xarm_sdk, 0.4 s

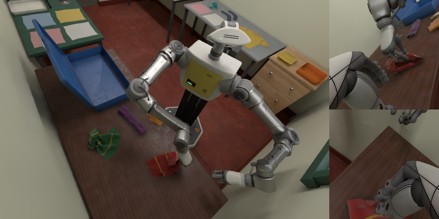R 518 180 838, -7 -20 -98, 32 92 -21, 0, tips 17 40 135, 27 54 136, 8 54 136, -11 47 61. L 502 397 910, 12 -26 -96, -44 85 -29, 44, tips 14 -21 134, 26 -81 136, 7 -81 136, -11 -43 72. Base. Camera 847 121 1776, -50 -21 -84, -57 81 14
right.set_servo_cartesian([518.4, 180.2, 838.5, -167.6, 0.2, 161.1])
right.set_gripper_position(0)
right.move_thumb(16.6, 39.6, 135.4)
right.move_index(27.2, 54.2, 135.8)
right.move_middle(7.9, 54.1, 136.3)
right.move_ring(-10.7, 46.5, 60.5)
left.set_servo_cartesian([502.0, 397.2, 909.7, -163.3, -0.7, -152.8])
left.set_gripper_position(363)
left.move_thumb(13.6, -20.7, 134.3)
left.move_index(25.5, -81.0, 135.5)
left.move_middle(7.0, -81.3, 135.6)
left.move_ring(-10.7, -43.4, 71.5)
base.move(0.0, 0.0, 0.0)

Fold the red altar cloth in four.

right.set_servo_cartesian([522.6, 181.0, 838.3, -167.6, 0.2, 161.2])
right.move_thumb(18.6, 58.2, 129.3)
right.move_index(23.7, 45.1, 132.7)
right.move_middle(6.2, 45.2, 131.8)
right.move_ring(-10.7, 46.0, 60.4)
left.set_servo_cartesian([502.4, 396.7, 909.7, -163.3, -0.7, -152.8])
left.move_thumb(14.0, -21.1, 134.4)
left.move_index(25.5, -80.4, 135.6)
left.move_middle(7.0, -80.5, 135.5)
left.move_ring(-10.7, -43.7, 71.7)
base.move(-3.0, 1.5, -0.2)
